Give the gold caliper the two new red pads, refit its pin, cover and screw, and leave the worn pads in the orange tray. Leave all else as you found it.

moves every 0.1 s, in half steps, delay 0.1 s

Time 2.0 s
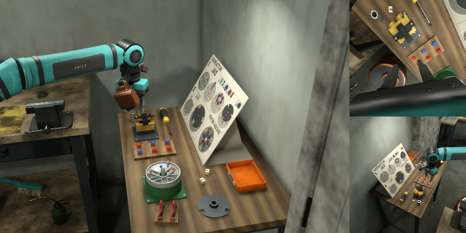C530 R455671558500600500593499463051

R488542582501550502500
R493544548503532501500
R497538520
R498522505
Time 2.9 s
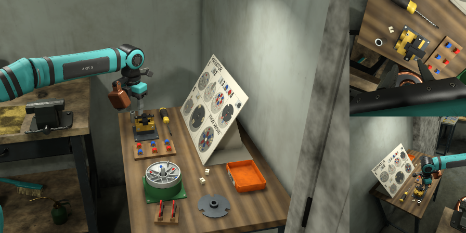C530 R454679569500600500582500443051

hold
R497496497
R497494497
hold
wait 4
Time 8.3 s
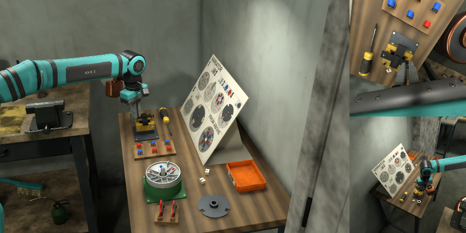C530 R455686570501600500453501412008

R497498499498346501500
R497498497498354501510
R497498497498392501508
hold
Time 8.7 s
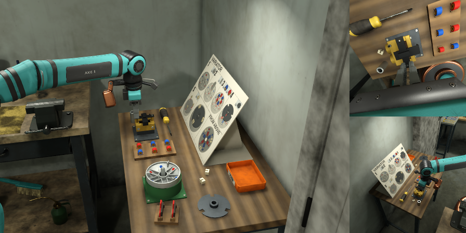C530 R455686570500600500532500405018

hold
R497496499500502500500
R497496499500544500500
R497496499500590500500
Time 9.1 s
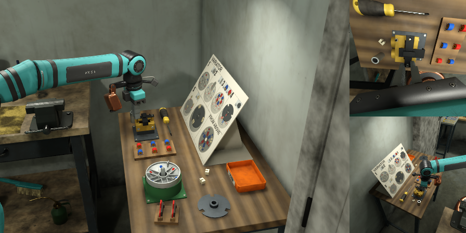C530 R455686570500600500547500412016

R499498498500628500500
R499498498500646500500
R499498498500652500500
R497496499500654500500
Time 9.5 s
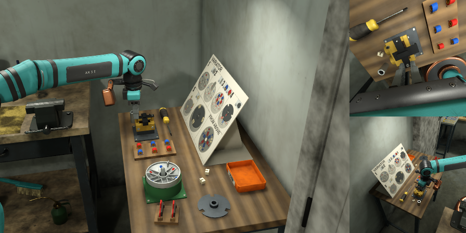C530 R455686570500600500484500401016

R497496499502654499500
R497496499502654499500
R497498497502652499500
R499498496500652500500
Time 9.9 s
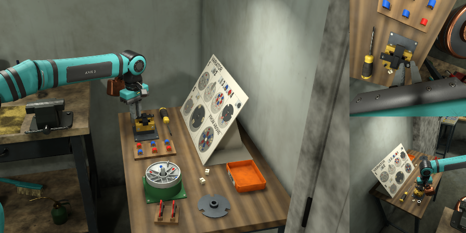C530 R455686570500600500416500446016

R499498496500652500500
R499496498500654500500
R497496499500654500500
R497496499499654498500
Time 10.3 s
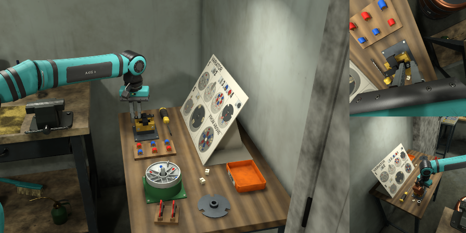C530 R455686570500600500403500525016

R497498499499654498500
R497498499499652498500
R497498499500652500500
R497496499500652500500
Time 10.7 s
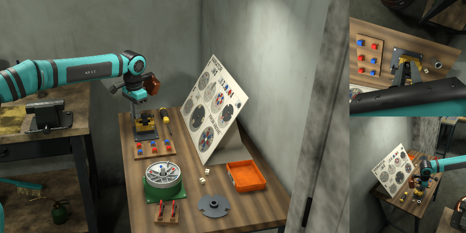C530 R455686570500600500454500589016

R499496498500654500500
R499496498500654500500
R499496498499654498500
R497498499499654498500
